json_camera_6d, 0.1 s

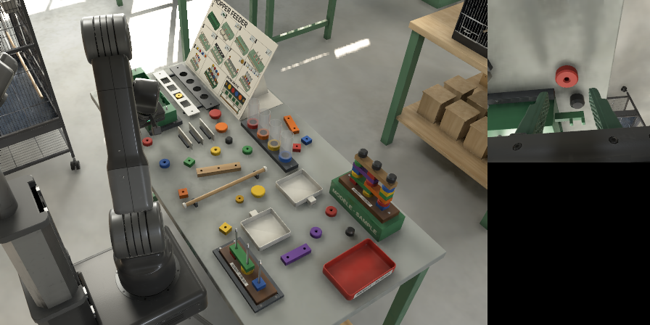R -326 -103 1622, -20 45 87, -85 37 -38, 50. Base. Camera 1143, 1 -70 -71
{"arm": {"position": [-0.326, -0.103, 1.622], "rotation": [0.496, 0.812, -0.308, -0.845, 0.371, -0.384], "gripper": 0.050}, "base": [0.000, 0.000, 0.000]}

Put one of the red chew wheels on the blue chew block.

{"arm": {"position": [-0.326, -0.100, 1.624], "rotation": [0.496, 0.812, -0.308, -0.845, 0.371, -0.384], "gripper": 0.050}, "base": [0.000, 0.000, 0.000]}
